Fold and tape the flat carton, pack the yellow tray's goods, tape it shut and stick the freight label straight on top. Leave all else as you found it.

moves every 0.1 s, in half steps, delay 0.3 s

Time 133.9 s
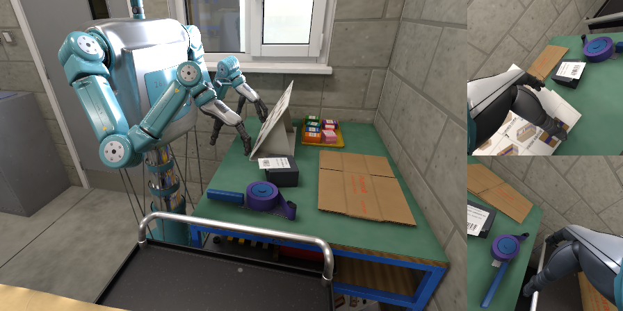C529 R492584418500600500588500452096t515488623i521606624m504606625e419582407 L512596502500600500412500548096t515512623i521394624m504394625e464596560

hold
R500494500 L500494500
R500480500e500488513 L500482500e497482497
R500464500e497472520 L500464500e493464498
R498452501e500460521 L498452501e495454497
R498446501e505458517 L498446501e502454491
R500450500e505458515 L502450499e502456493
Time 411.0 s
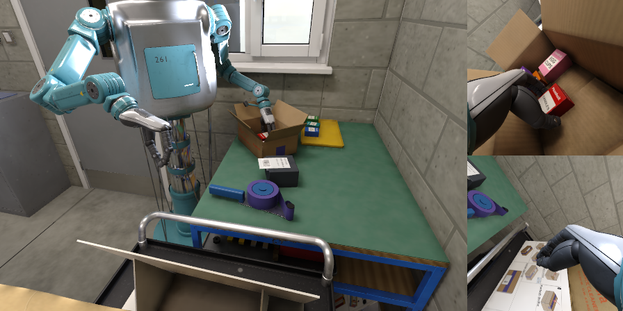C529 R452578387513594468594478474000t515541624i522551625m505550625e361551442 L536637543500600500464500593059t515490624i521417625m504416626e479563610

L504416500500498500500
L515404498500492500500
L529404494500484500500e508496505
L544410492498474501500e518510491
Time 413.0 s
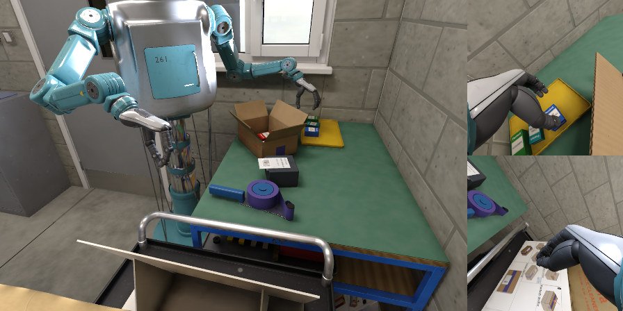C529 R452578387513594468594478474000t515541624i522551625m505550625e361551442 L587607556495598482407502536059t515490624i521417625m504416626e500568600

L523542507498494501500
L512522504
L503508501500498500500
L500500500
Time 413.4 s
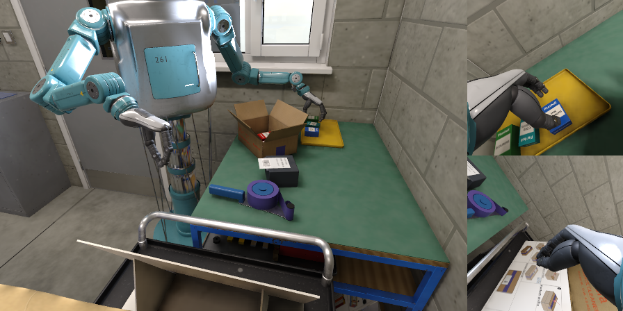C529 R452578387513594468594478474000t515541624i522551625m505550625e361551442 L597623560493597475403500526059t515490624i521417625m504416626e507570593

hold
Lt500503500i500497500m500498500
L500504500t500508500i500492500m500492500
L498510501t500510500i500490500m500490500
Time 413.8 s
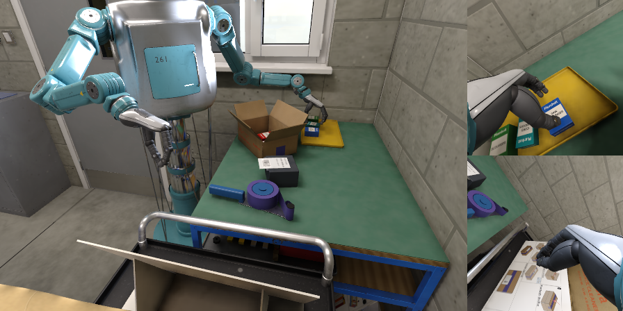C529 R452578387513594468594478474000t515541624i522551625m505550625e361551442 L598626560493596475403500524059t515490624i521417625m504416626e509570592

L497514502
L497518502
L497520502500498500500
L497520502
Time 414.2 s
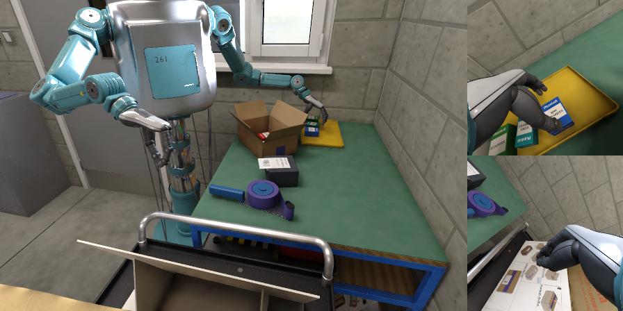C529 R452578387513594468594478474000t515541624i522551625m505550625e361551442 L598627560493597475403500524075t515498624i521408626m504408626e509570592

L498522504
L499526503
L500532500
L500532500
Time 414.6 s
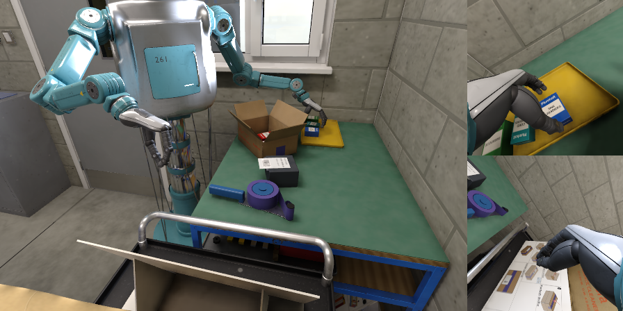C529 R452578387513594468594478474000t515541624i522551625m505550625e361551442 L597631561494597475403500523079t515500624i521406625m504406626e508571591

L500528500
L500520500
L500510500
Lt500498500
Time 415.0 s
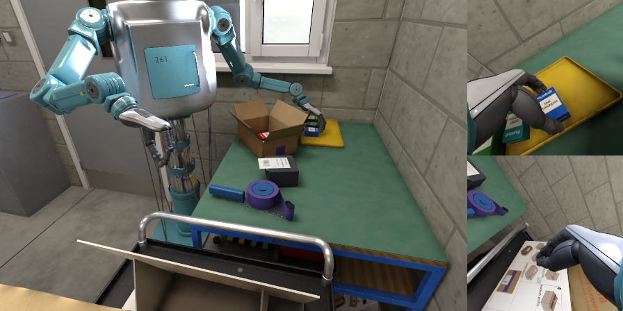C529 R452578387513594468594478474000t515541624i522551625m505550625e361551442 L597638561494596475403500523079t515500624i521406625m504406626e509571589

hold
hold
Lt499494501i500503500m500502500
Lt499492501i500505500m500505500
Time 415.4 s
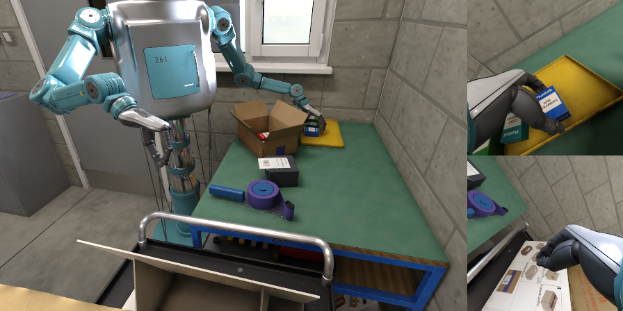C529 R452578387513594468594478474000t515541624i522551625m505550625e361551442 L598639561493597475403499523081t516502624i521406625m504406626e510571588

Li500505500
Lt499494500i500505500m500505500
Li500505500m500505500
Lt499494500i500505500m500505500
Lt499492501i500505500m500505500
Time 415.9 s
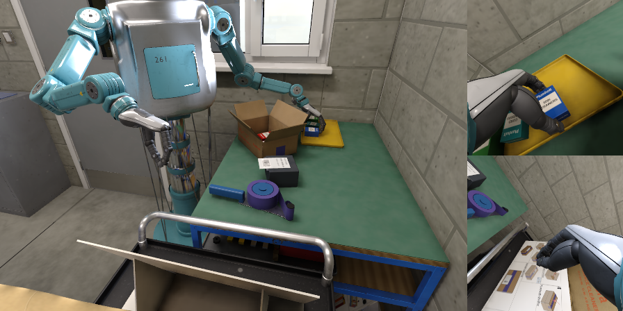C529 R451578387513594468594478474000t515541624i522551625m505550625e361551442 L597639561493597475403499523075t516501624i521411625m504410626e510571588

Li500505500m500505500
Li500505500m500505500
Lt499497501i501500500m500502500
Lt500491501i500503500
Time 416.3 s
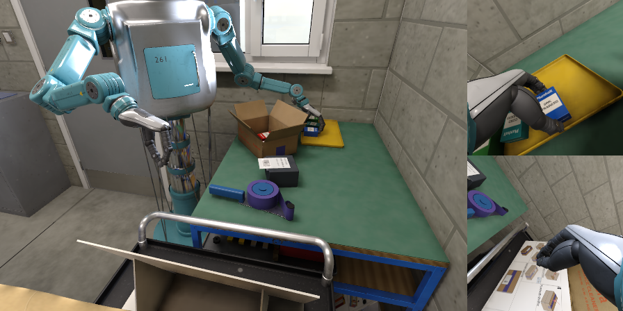C529 R451578387514594468594478474000t515541624i522551625m505550625e361551442 L597639561493597475403499523069t516501624i521417625m504416626e510571588

Lt500484501i500506500m500502499
Lt500479500i499510499m500504499
hold
Lm500504499
Lt500480500i500509499m500505499
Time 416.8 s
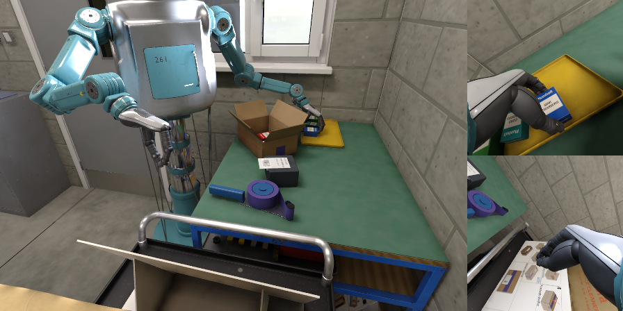C529 R451578387513594468594478474000t515541624i522551625m505550625e361551442 L597639561493597475403499523067t516501624i521420626m504419625e510571588

L499506498
L499494498
L499474498
L497442495501502497500
L491414489503506501500
L482402478508514505500e495488526
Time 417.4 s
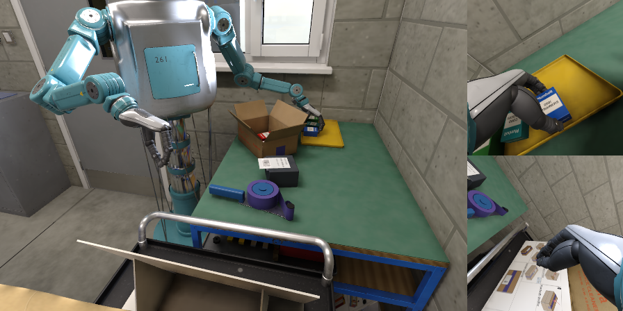C529 R452578387513594468594478474000t515541624i522551625m505550625e361551442 L597638561493597475403499523065t516499624i521420625m504419625e510571588

L475402466510520508500e506482525
L467406457511524510500
L460408454511526510500
L454412455509526511500
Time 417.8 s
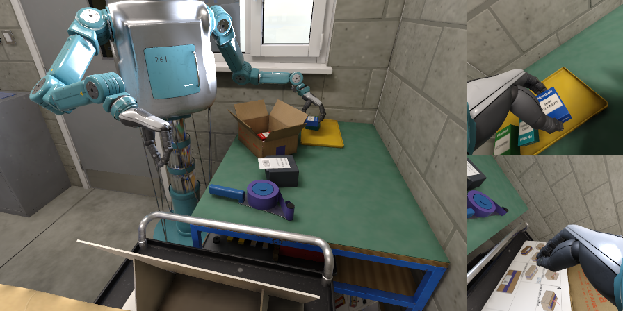C529 R452578387513594468594478474000t515541624i522551625m505550625e361551442 L594620558490597479405497530065t515499624i521419625m504419625e507569594

L448416457506526510500
L438426456502526508500
L429438456501524506500
L418456456500524504500
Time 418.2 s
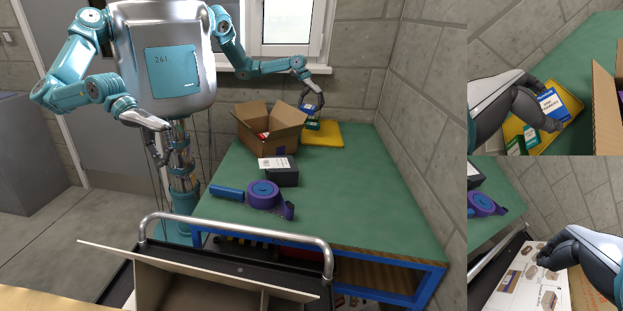C529 R452578387513594468594478474000t515541624i522551625m505550625e361551442 L586601549481598489412488546065t515499624i521419625m504419625e511565599

L409476454498526504500
L404500453497526502500
L404516453496526500500
L407528454495528499500
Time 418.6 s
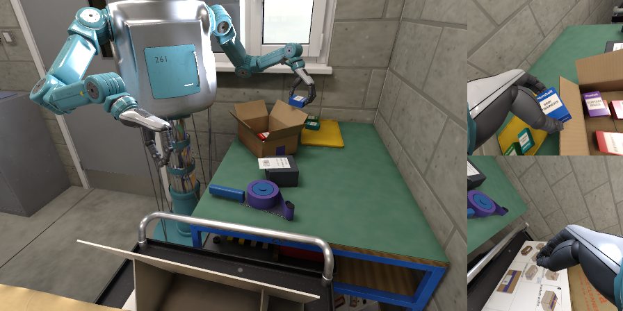C529 R452578387513594468594478474000t515541624i522551625m505550625e361551442 L570590540477597494421485560065t515499624i521419625m504419625e511562602

L410538456492530498500
L415548456490530499500
L419554455487528498500
L428560457487528498500
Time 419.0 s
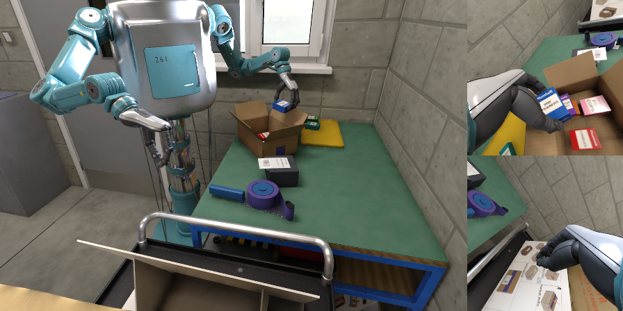C529 R452578387513594468594478474000t515541624i522551625m505550625e361551442 L550594530477597495435488575065t515499624i521419625m504419625e502565603

L434560460486528499500
L452546471488522500500
L468530482493514500500
L486514492
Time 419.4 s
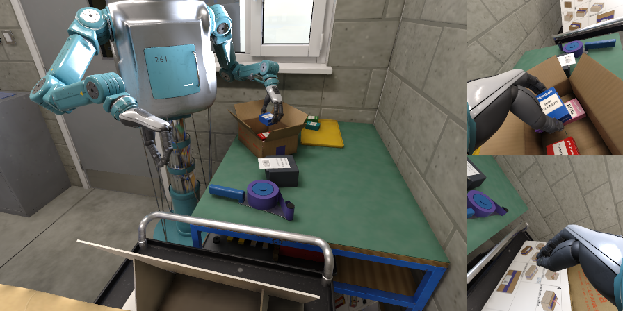C529 R452578387513594468594478474000t515541624i522551625m505550625e361551442 L533606521477597492452496588065t515499624i521419625m504419625e492568603

hold
L500500500
hold
L500502500
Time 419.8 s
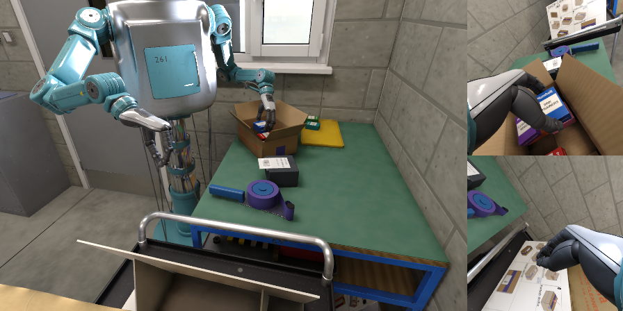C529 R452578387513594468594478474000t515541624i522551625m505550625e361551442 L528611517476597490460500592065t515499624i521419625m504419625e488569602

L502512496
L502528492e493512485
L503548489500498500500
L502562492
L502556496
L500544500
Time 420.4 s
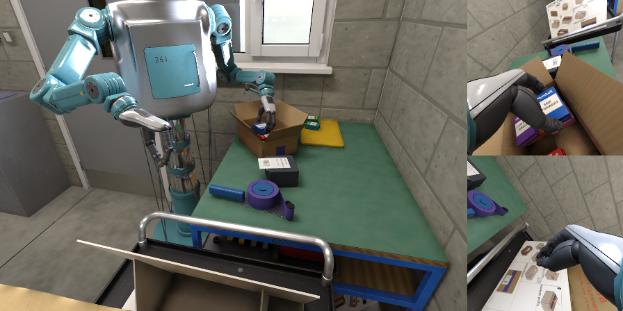C529 R452578387513594468594478474000t515541624i522551625m505550625e361551442 L528614517476597490460500592065t515499624i521419625m504419625e488570601

L500528500
L500518500
L500508500
hold
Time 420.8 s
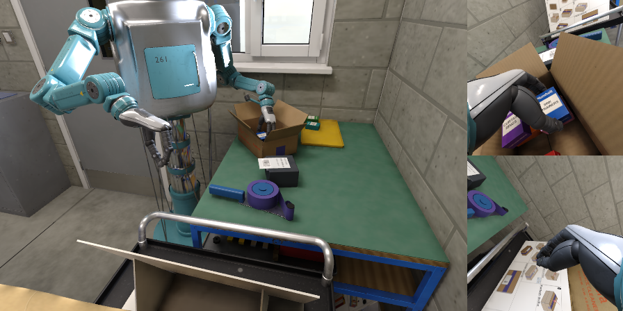C529 R452578387513594468594478474000t515541624i522551625m505550625e361551442 L528626515476597490459500591065t515499624i521419625m504419625e487572598

hold
L500502500t500491501i500505500m500502500
Lt500501500i500501500m500501500
Li500499500m500499500
Lt500501500i500498500m500498500
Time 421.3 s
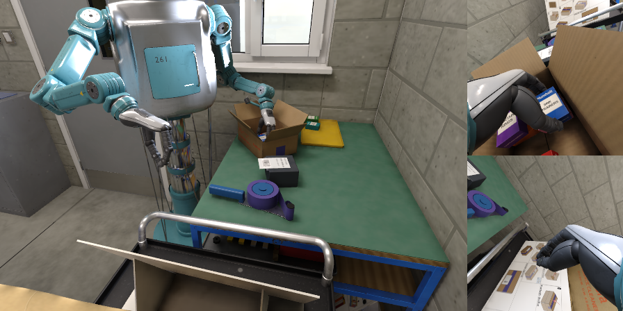C529 R452578387513594468594478474000t515541624i522551625m505550625e361551442 L528628515476597490459500591065t515499624i521419625m504418625e486572598

Lt500501500i500498500m500497500
Lt500502500i500497500m500497500
Lt500505500i500490500m500490500
Lt500503500i500490500
Lt500499500
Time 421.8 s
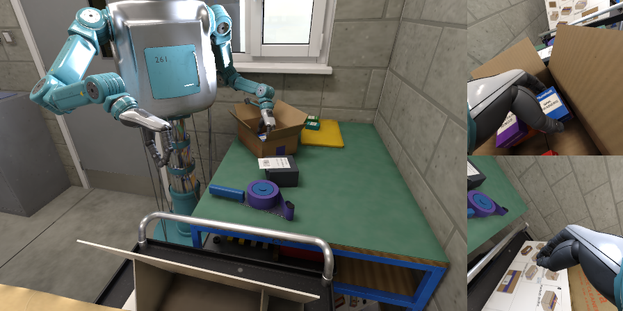C529 R452578387513594468594478474000t515541624i522551625m505550625e361551442 L528628515476597490459500591070t515501624i521417626m504416625e486572598

Lt500496500
Lt500496500
hold
L500490500
L500476500
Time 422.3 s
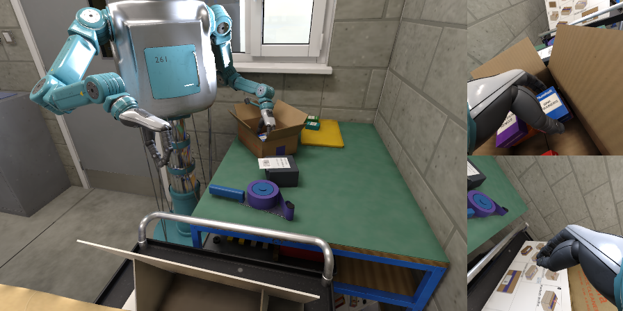C529 R452578387513594468594478474000t515541624i522551625m505550625e361551442 L528628515476597490459500591081t516502624i521407626m504407625e486572598

L508456502500496500500
L519434505502492499500
L539422511502484496500e512496504
L561426519504476495500e518498499
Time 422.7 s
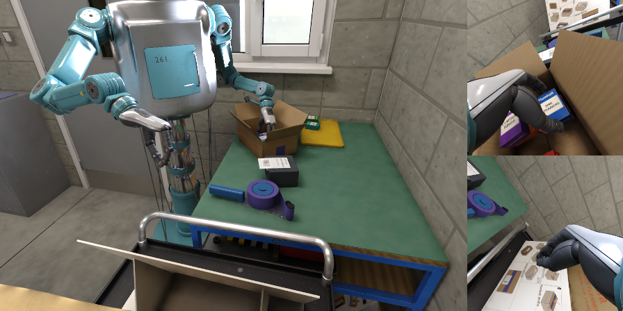C529 R452578387513594468594478474000t515541624i522551625m505550625e361551442 L528625516477597490459500591079t516501624i521407626m504406625e486572598

L575430527506470494500e524498497
L579434534508468490500e529496499
L575438543510470489500e529494501
L570440554512472488500
